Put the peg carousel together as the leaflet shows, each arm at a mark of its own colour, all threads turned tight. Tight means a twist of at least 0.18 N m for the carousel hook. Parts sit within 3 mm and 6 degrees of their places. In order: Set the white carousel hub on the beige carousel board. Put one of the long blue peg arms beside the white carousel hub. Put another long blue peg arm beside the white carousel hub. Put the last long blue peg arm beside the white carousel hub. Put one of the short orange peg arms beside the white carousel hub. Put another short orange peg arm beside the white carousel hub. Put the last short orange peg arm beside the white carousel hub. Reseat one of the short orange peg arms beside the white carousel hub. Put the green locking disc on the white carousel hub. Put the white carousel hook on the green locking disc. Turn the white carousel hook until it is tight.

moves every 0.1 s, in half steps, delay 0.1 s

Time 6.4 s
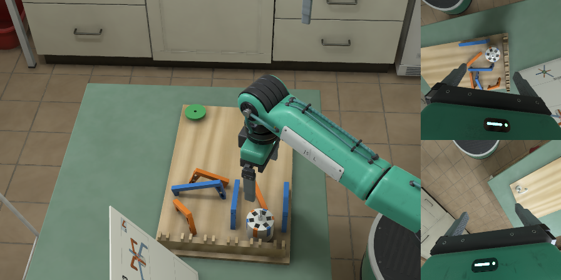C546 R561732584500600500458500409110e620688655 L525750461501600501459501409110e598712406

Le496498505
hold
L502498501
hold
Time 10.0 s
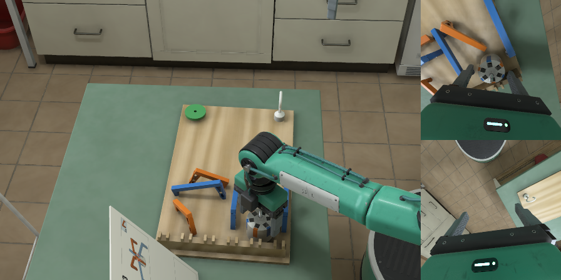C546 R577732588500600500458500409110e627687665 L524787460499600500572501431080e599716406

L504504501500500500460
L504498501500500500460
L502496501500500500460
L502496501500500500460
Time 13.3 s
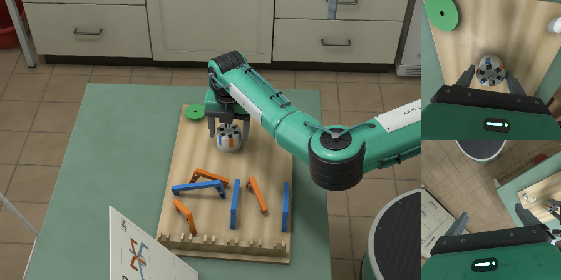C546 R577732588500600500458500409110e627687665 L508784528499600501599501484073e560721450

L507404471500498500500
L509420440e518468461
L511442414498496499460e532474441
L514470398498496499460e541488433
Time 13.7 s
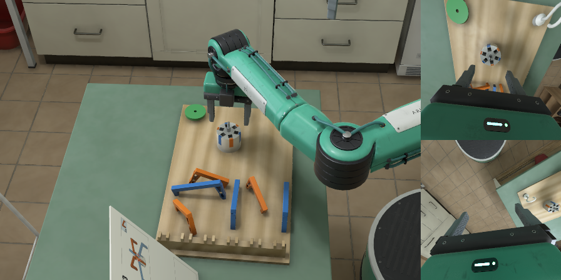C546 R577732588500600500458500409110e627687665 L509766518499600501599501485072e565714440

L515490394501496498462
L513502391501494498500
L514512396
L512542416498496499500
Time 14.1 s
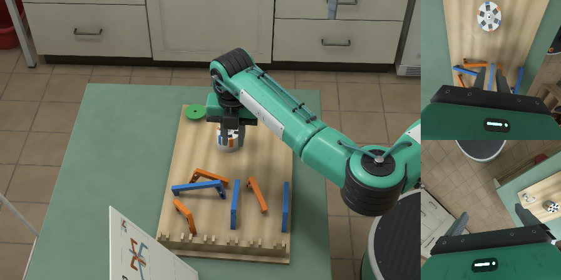C546 R577732588500600500458500409110e627687665 L511765494500600501599500489024e577715424

L511570436
L506574466500498500500
L503560488
L504532499
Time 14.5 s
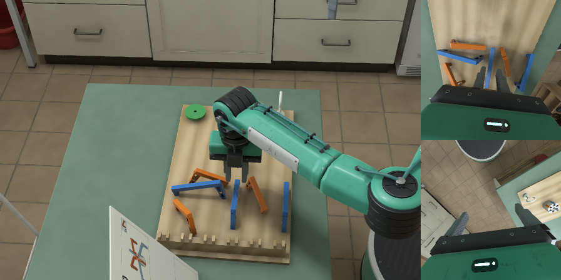C546 R577732588500600500458500409110e627687665 L512779482500600501600500491024e581718420

hold
hold
R504498501
L501500502
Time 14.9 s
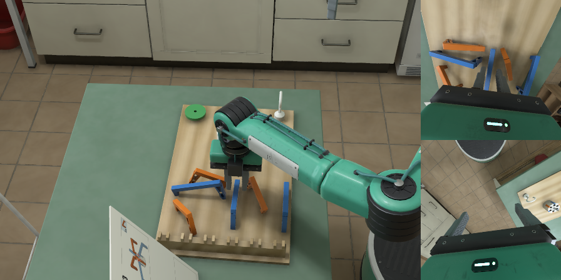C546 R577732588500600500458500409110e627687665 L512782482500600501600500491024e582719420

L503514503e494496505
L506528502499500502500
L504532501
L504530501
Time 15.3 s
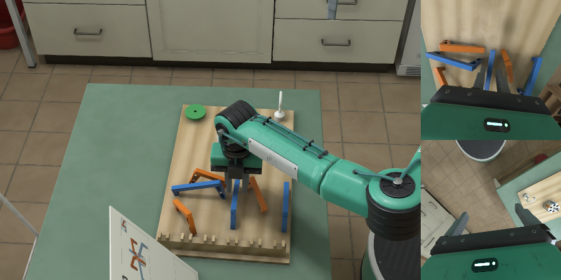C546 R577732588500600500458500409110e627688665 L512785482499600500600501491024e581718420

L502516501
L502502501500500500475
hold
hold
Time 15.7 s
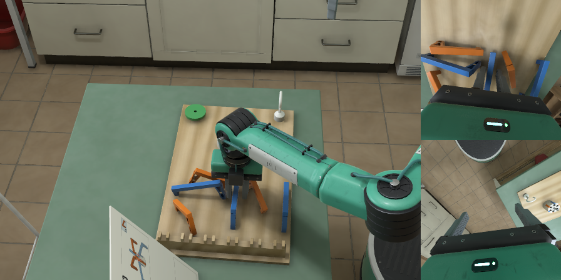C546 R577732588500600500458500409110e627687665 L512790482499600500600501491017e581720420

hold
L502492501
L502468501
L501438504500502500500
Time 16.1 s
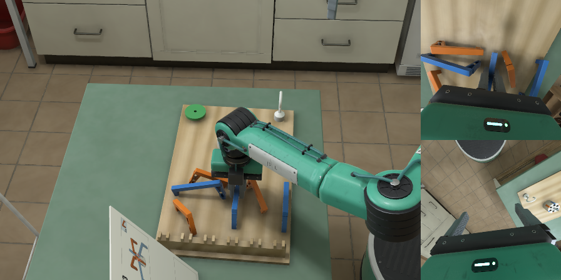C546 R577732588500600500458500409110e627687665 L512787482499600500600501491011e581719420

L496412520502508499500
L487404538504518495500
L472420565509534490500
L462446587514548488500
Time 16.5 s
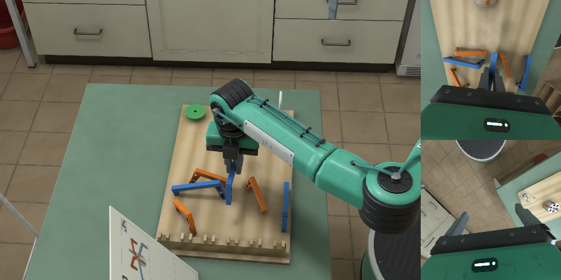C546 R577732588500600500458500409110e627687665 L510770488502600503598499481011e579716422

L457468602518556489500e433494586
L457488604519556491500
L461516595521554494500
L470544581521548494500
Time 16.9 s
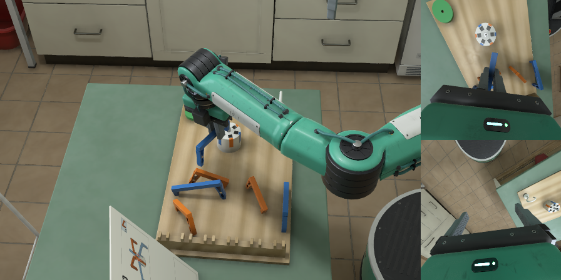C546 R577732588500600500458500409110e627687665 L500765510515598514581496441011e565715440

L484558547516532496500
L495558517508516500500
L502534501504506501500
hold
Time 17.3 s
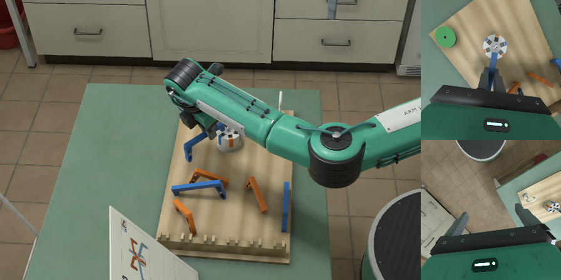C546 R577732588500600500458500409110e627687665 L497778519521596519566500425011e560723452

L504498501
hold
hold
hold
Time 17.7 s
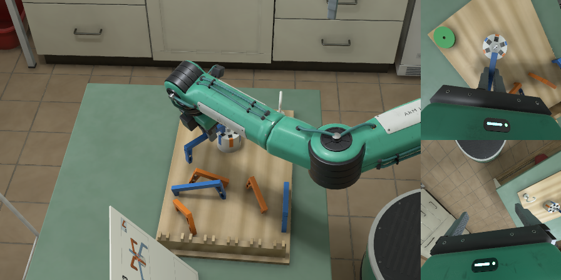C546 R577732588500600500458500409110e627687665 L497778519521596519566501425011e560723452

hold
L504498499
hold
hold
hold
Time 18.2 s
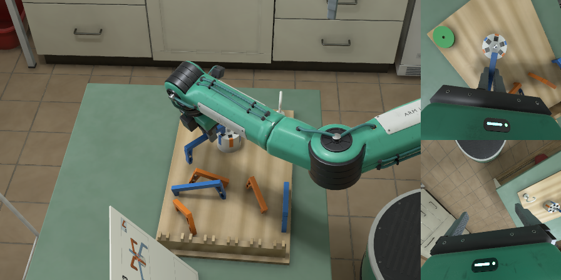C546 R577732588500600500458500409110e627687665 L497778519521596519567501425011e560723452

L504502499499498502500
L504508499
L504512499
L502516501
L502518501
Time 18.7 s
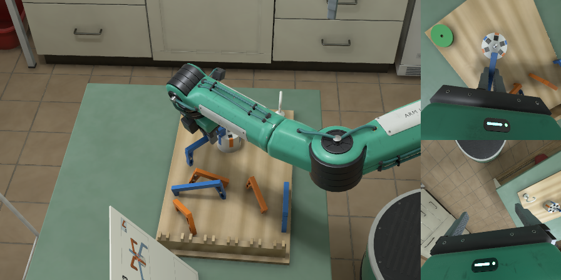C546 R577732588500600500458500409110e627687665 L497780519520596520567501426011e560724451

L504520501
hold
L504500501
hold
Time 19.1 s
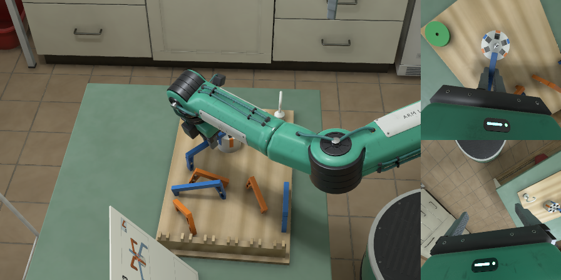C546 R577732588500600500458500409110e627687665 L497784519520596519567501426011e560725451

L502498501
L502498501500500500514
hold
hold
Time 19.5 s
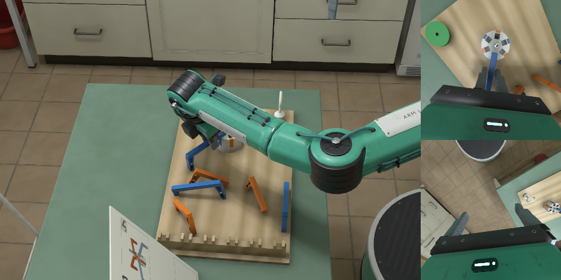C546 R577732588500600500458500409110e627687665 L497784519520596519567501426025e560725451

hold
L502492501e496492507
L498464493498498501500
L501436482496494501500
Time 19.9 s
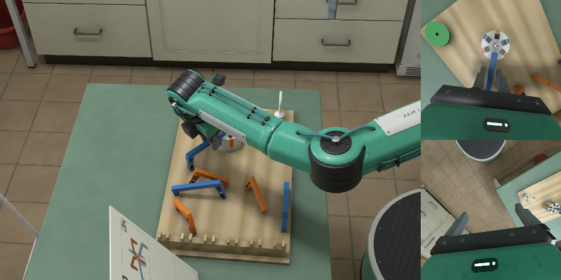C546 R577732588500600500458500409110e627687665 L497781518520596519568501426025e560723451

L532436462489482503500
L567452443479468506500
L591478433475460507500
L603500435474456509500e556482416
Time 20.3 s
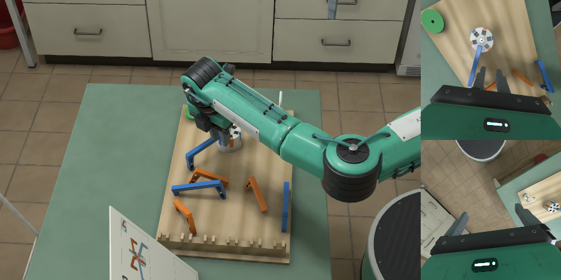C546 R577732588500600500458500409110e627687665 L509771506513599509582495443025e568718436

L607512436474454511500
L607512436476454512500
L607514436477454514500
L602518438479456515500
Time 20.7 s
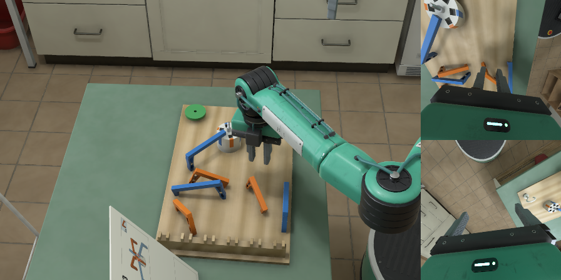C546 R577732588500600500458500409110e627687665 L528774494503600496596496471025e579716422

L572532455485470510500
L540546472491484503500
L515534490
L505512497500498500500
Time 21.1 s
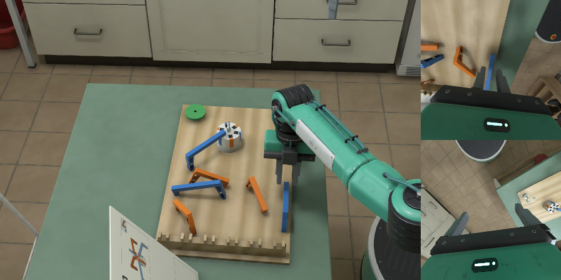C546 R577732588500600500458500409110e627688665 L541783485498599486600500491025e589717413

hold
hold
L504496501
hold
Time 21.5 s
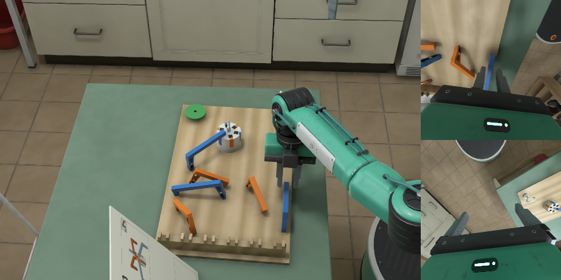C546 R577732588500600500458500409110e627688665 L541783484498599486600501491025e590717412

L501498502
hold
hold
hold
L500514500500502500500
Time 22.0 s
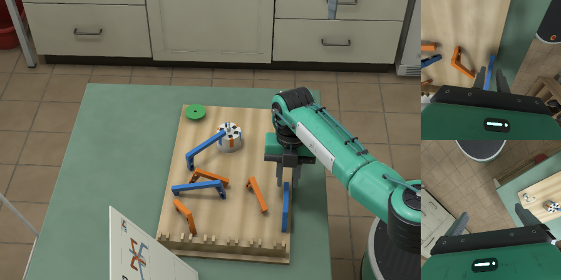C546 R577732588500600500458500409110e627688665 L541783485498599486600501491025e589717413

L499530498498504499500
L499534496
L501528496
L502516499
